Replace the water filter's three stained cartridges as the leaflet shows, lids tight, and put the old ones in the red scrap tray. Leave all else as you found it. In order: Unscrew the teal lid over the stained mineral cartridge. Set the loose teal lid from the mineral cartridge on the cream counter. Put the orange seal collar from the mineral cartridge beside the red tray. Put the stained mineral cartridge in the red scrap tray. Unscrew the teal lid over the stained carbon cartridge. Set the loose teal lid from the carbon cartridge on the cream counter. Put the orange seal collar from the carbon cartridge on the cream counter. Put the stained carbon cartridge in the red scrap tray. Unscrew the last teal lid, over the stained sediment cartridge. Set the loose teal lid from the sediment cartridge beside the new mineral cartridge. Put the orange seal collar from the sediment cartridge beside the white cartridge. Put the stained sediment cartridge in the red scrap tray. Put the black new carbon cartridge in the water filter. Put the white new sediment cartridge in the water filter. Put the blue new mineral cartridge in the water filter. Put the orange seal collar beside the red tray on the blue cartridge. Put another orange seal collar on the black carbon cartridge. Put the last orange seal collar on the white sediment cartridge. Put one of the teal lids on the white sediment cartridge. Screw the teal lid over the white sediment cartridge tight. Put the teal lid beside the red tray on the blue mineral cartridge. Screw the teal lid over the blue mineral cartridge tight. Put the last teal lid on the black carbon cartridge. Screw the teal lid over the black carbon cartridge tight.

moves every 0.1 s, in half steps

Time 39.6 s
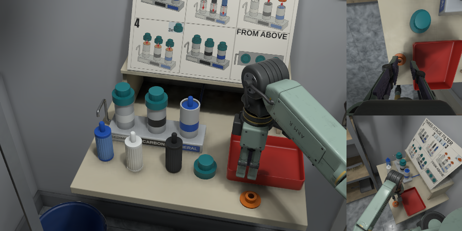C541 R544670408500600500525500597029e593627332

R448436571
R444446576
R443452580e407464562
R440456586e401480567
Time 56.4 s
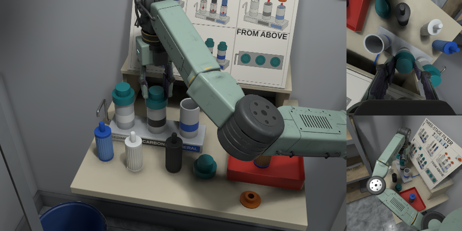C541 R491654455500600500406500466047e536622383

R499500501500614500500e503492500
R500502500500616500500
R500500500500614500500e499506499
R500500500500612500500e503498497
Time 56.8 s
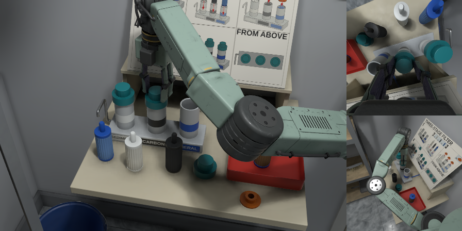C541 R491654456500600500417500556047e536622383

R500500500500612500500
R500500500500612500500e503498497
R500502500500614500500e503494500
R500502500500614500500
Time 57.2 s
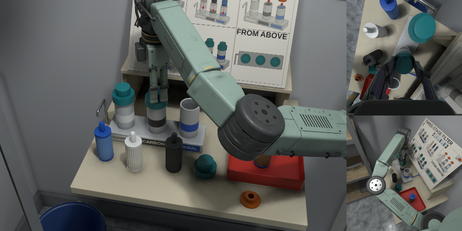C541 R491654455500600500485500599047e537621383

R500502500500608500500e500500500
R500504500500594500460e504490498
R501500499500560500460
R500500500500522500460
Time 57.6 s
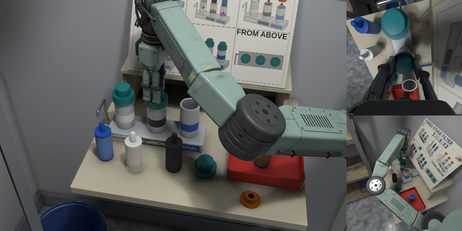C541 R491654455500600500539500592039e537621383

R500500500500502500460
R499502501500500500490
R499502501500500500490
R499502501500500500490
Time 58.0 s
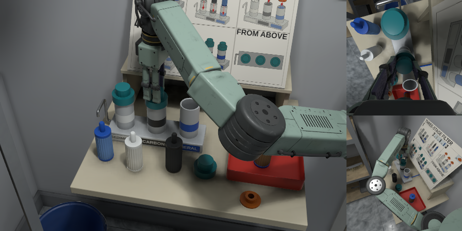C541 R491654455500600500540500592038e537621383

hold
hold
hold
R499500501500458500500
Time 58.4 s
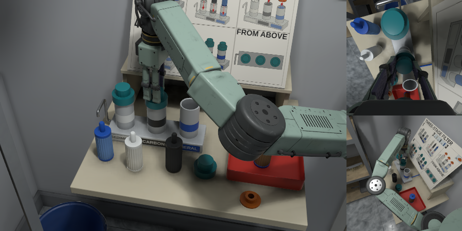C541 R491654455500600500538500593038e537621383

R499500501500416500500
R499500501500392500500
R499500501500388500500
R499500501500386500500
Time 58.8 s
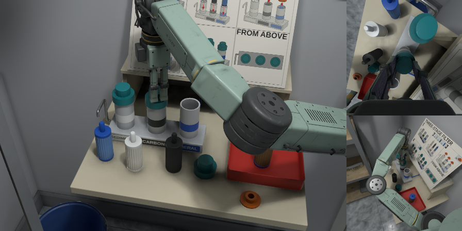C541 R491654455500600500462500593038e539617382

R499500501500386500500e517466502
R500500500500384500500e510478501
R500500500500384500500e503492500
R499500501500386500500e497504500
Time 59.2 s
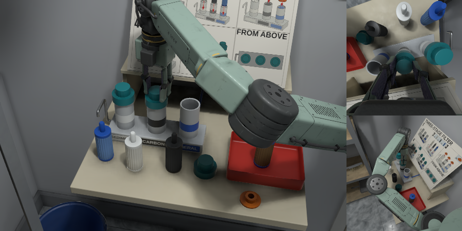C541 R491654455500600500410500543038e541612382

R499500501500386500500e499502501
R499500501500386500500e501496501
R500500500500384500500e500500500
R500500500500384500500
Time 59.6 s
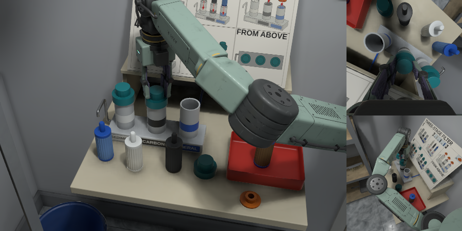C541 R491654455500600500407500462038e541612383

R500500500500384500500e499502501
R499500501500384500500
R499500501500384500500e499502501
R500500500500384500500e499502499
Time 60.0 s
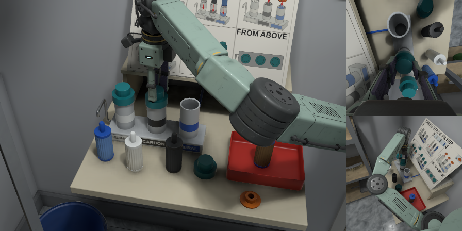C541 R491654455500600500467500406038e541612383

R500500500500386500500e496508499
R500500500500386500500e500502500
R499500501500384500500e501496501
R499500501500384500500e500500500
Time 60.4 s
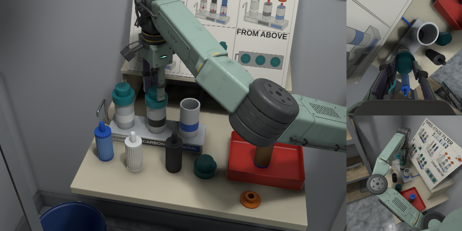C541 R491654455500600500547500412038e541612383

R499500501500384500500
R499500501500390500500e499504501
R500500500500404500510e497506500
R499500501500440500509
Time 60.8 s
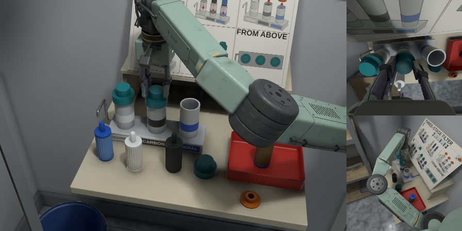C541 R491654455500600500596500471038e541612383

hold
R501498501500502500500
R501496499500518500500
R500496500500550500500
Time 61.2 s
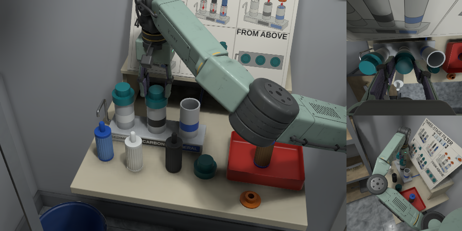C541 R491653456500600500596500471047e541612383

R500498500500582500500
R500502500500602500500
R500500500500608500500
R500500500500614500500
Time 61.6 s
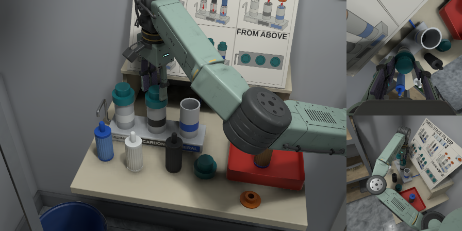C541 R491653456500600500552500414047e539617383

R500500500500616500500
R500502500500616500500
R500500500499614501500e496506502
R500500500500614500500
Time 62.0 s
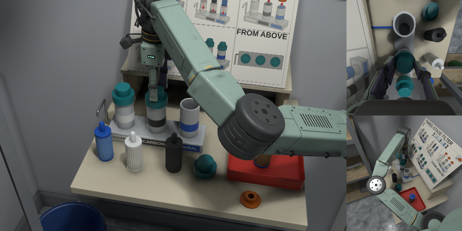C541 R491653456500600500470500405047e537621383

R500498500500612500500
R500502500500612500500e501494501
R500502500500612500500
R500498500500612500500e501500499
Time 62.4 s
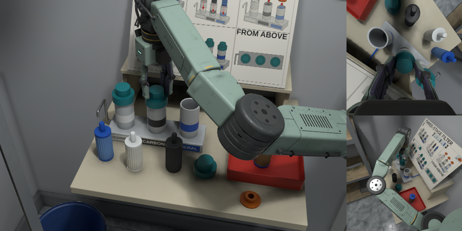C541 R491653456500600500410500457047e536621383

R499500501500616500500e503494500
R499500499500612500500
R501500499500614500500e499506499
R500500500500614500500e503498497
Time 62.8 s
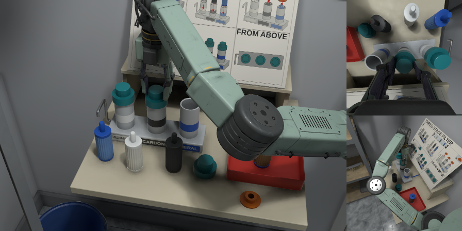C541 R491653456500600500407500537047e536622383

R500500500500614500500
R500500500500614500500e499506499
R500502500500614500500e503494500
R500502500500612500500
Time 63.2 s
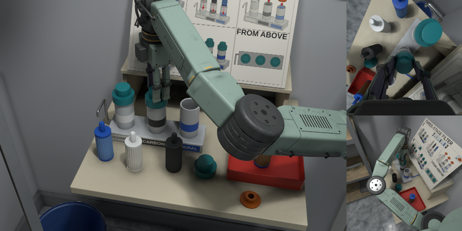C541 R491654456500600500456500590047e537621383

R500500500500612500500e500498500
R499502501500606500500e503492500
R500504500500596500460
R500502500500558500460
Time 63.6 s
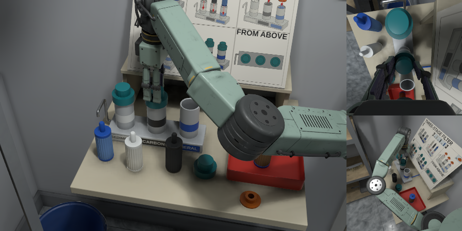C541 R491654456500600500536500593046e536622383

R500500500500522500460
R500500500500502500460
R500500500500500500461
hold
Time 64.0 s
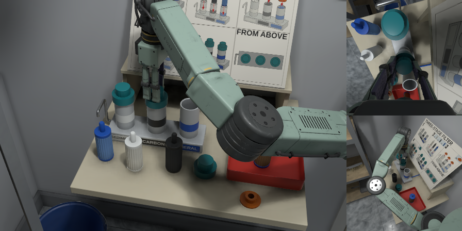C541 R491654456500600500540500592038e536622383

hold
hold
hold
R500500500500458500500
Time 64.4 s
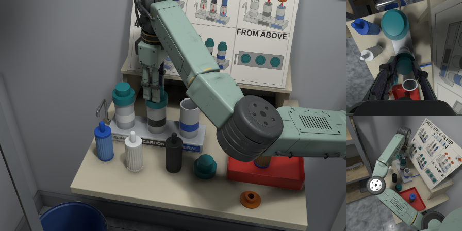C541 R491654456500600500537500593038e536622383

R500500500500416500500
R500500500500396500500
R501500501500390500500
R501500501500386500500
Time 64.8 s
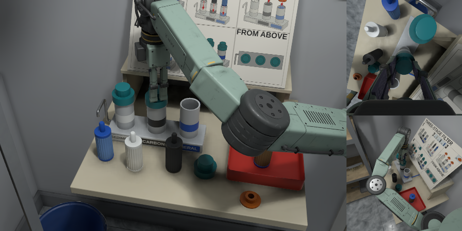C541 R491654455500600500461500592038e538618383

R501500501500386500500e516466500
R501500501500388500500
R501500501500384500500e509482502
R501500501500386500500e501496501
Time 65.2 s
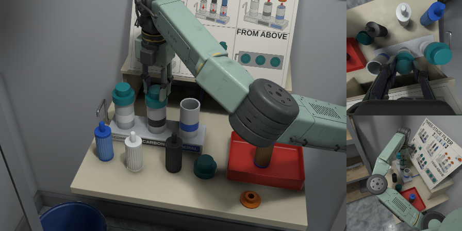C541 R491654455500600500410500544038e541612383

R500500503500384500500e499502501
R500500503500386500500e499502501
R500500503500386500500e501496501
R500500503500384500500e499502501
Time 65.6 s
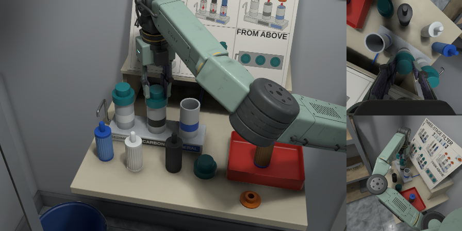C541 R491654455500600500412500452038e541612383

R500500503500386500500
R500500503500388500500e499502501
R500500503500384500500e500500500
R497500503500384500500e494508500
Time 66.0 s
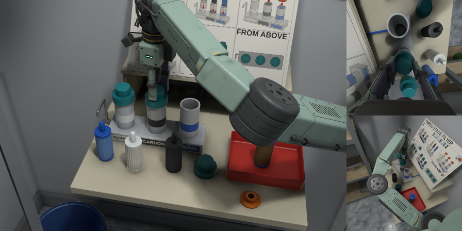C541 R491654455500600500477500403038e541612383

R497500503500384500500e500500500
R499500501500388500500e500502500
R499500501500386500500e500500500
R499500501500386500500e501496501
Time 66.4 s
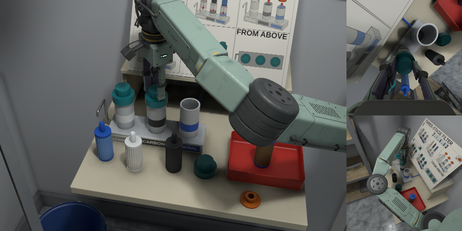C541 R491653455501600500548500412038e541612383

R499500501499386501500e500500500
R497500500499392501500
R497500500500402500510e497506500
R497500500500440500509e493516499
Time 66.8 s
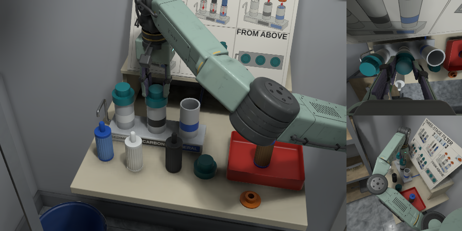C541 R491653456500600500597500477039e541612383

R499500499500478500500
R500498500499502501500
R500496500499518501500
R500496500500550500500
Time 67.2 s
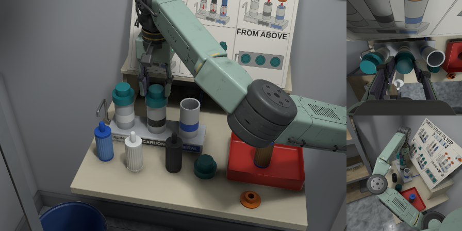C541 R491653456500600500596500471047e540613383

R500498500500582500500
R500500500500602500500
R500500500500610500500
R500500500500614500500
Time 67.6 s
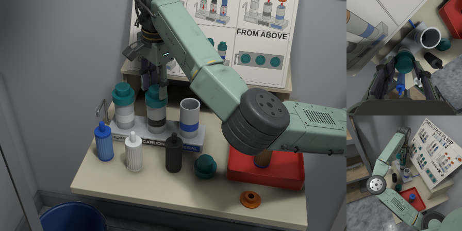C541 R491653455500600500551500414047e538618383

R500500500500614500500
R501500501500614500500e493514502
R500502500500614500500e497506500
R500500500500614500500
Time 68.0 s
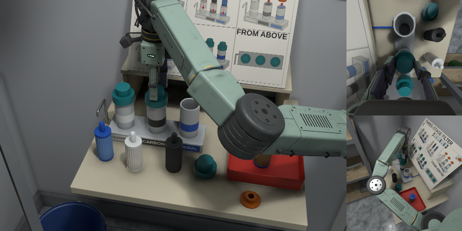C541 R491653455500600500471500404047e537621383

R500500500500612500500e501494501
R500500500500614500500
R501500499499614501500
R500500500500612500500e503496500
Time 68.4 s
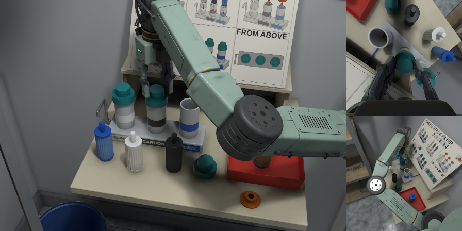C541 R491653456500600500410500457047e536622383

R499502501500614500500
R500498500500612500500e500500500
R500500500500614500500e504490498
R499500499500612500500
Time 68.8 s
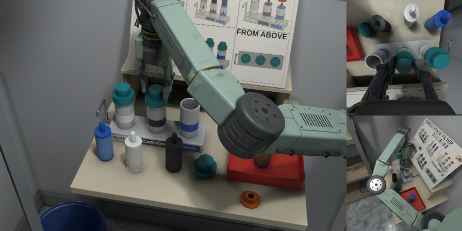C541 R491653455500600500407500537047e537621383

R500500500500614500500e497508500
R500502500500614500500e501498499
R500500500500612500500
R500500500500612500500e500498500
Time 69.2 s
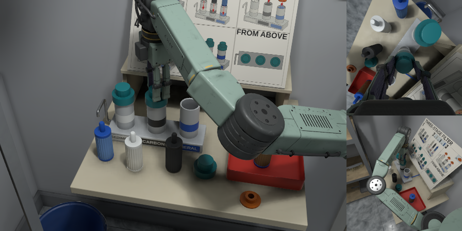C541 R491653456500600500465500594047e536621383

R500502500500612500500e501496499
R501504499500606500500
R500502500500596500460
R499502501500558500460
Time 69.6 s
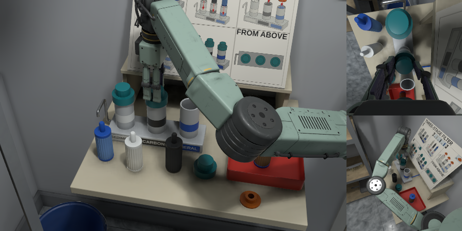C541 R491653455500600500537500593045e536623383

R500500500500520500460
R500500500500502500460
R500500500500500500490
R500500500500500500490
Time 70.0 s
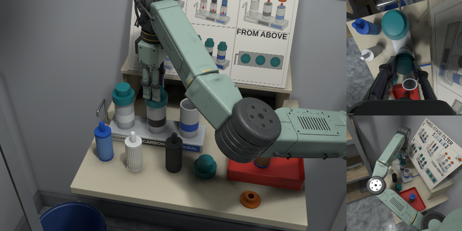C541 R491653456500600500540500592038e536623383

R500500500500500500490
hold
hold
hold
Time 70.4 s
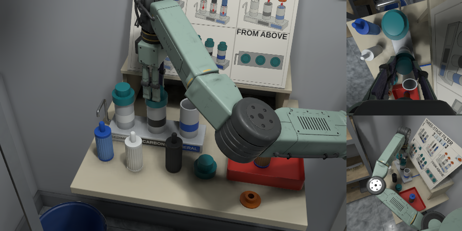C541 R491653456500600500540500592038e536623383

R500500500500460500500
R500500500500420500500
R500500500500398500500
R500500500500392500500
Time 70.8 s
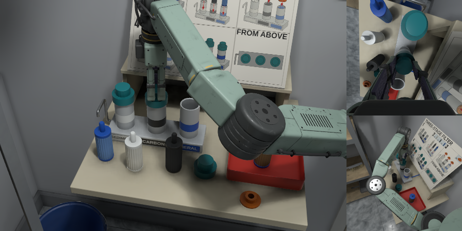C541 R491653455500600500483500599038e537621383

R501500501500390500500e514470499
R501500501500388500500
R501500501500386500500
R501500501500388500500
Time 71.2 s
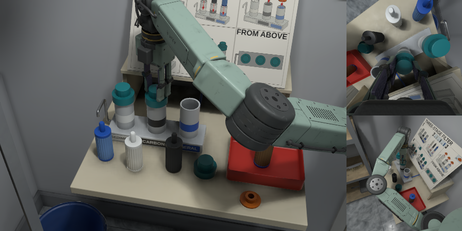C541 R491653455500600500416500555038e540615383

R501500501500390500500e509482502
R501500501500390500500e503492503
R500500503500390500500e501496501
R500500503500388500500e499502501
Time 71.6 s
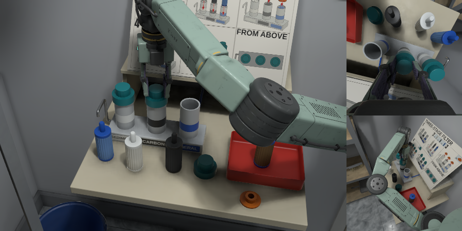C541 R491653455500600500403500477038e541612383

R500500503500388500500
R500500503500388500500e497504500
R500500503500390500500
R500500503500390500500e499502501
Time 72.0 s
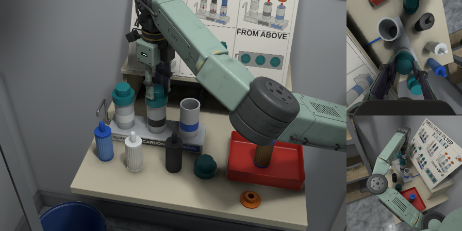C541 R491653455500600500449500414038e541611383

R499500501501388501500e500502500
R499500501501388501500e496508499
R499500501500388500500e497504500
R499500501500388500500e501496501
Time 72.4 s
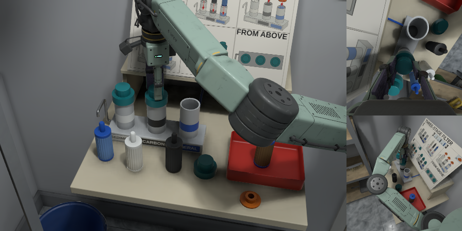C541 R491653455500600500528500404038e541612383

R499498501500390500500e499502501
R499498501500386500500
R499496501500386500500e499502501
R499496501499390501500e499500501
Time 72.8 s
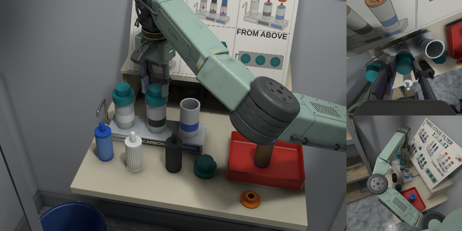C541 R491652456500600500589500455038e541612383

R497498500500396500500
R500496500500406500500
R500496500500440500500
hold
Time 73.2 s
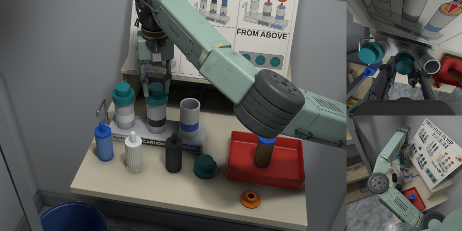C541 R491652456500600500600500508038e543608384

hold
hold
R500492500500500500507
R500484500
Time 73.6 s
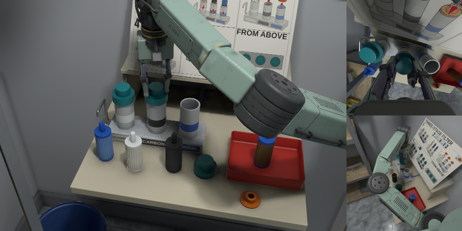C541 R491651456500600500600500508038e543608384

R500472500
R501466499500502500500
R508460488500504500500
R520460475500506500500
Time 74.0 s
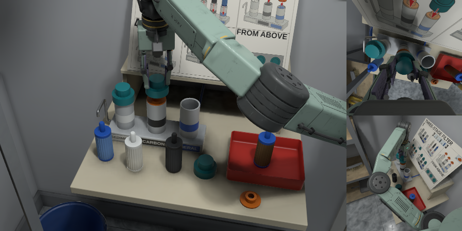C541 R492644454500600500600500507038e544605385

R538478451500506500500e521506449
R554502433500506500500e525528421
R560524420500506500500e535534409
R564534418499508499500
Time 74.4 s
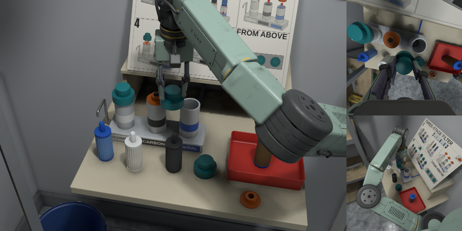C541 R503645440499600500600501502038e551609370

R566542419500508497500
R566548419500508497500e564522415
R563552420500508497500e570524421
R560556423500508497500e569534425
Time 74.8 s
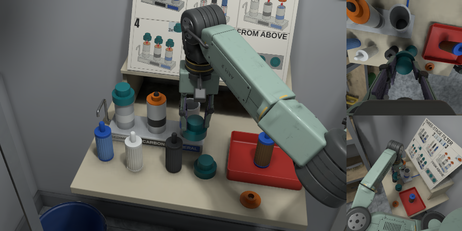C541 R517655423499600500600501496038e564614352

R561562425500508497500e567546431
R557568430499508499500e565552435
R550578437499506499500
R541584448499506499500
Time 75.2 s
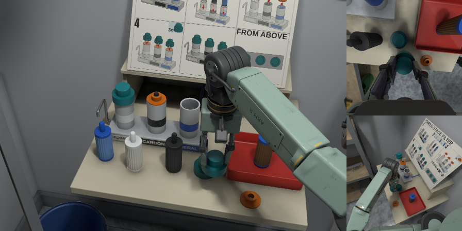C541 R528670409500600500600500491038e578624338

R525576469500506500500
R511560488500506500500
R503534497
hold
